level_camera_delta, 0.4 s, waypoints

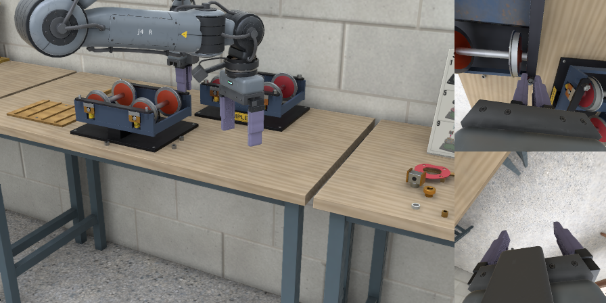R 26 428 1118, 0 100 0, 51 0 -86, 94. L -133 507 1709, 0 100 0, 56 0 83, 14. Base. Camera 638, 0 39 92, 100 0 0

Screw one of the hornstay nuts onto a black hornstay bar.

R500500500 L500500499500539500495
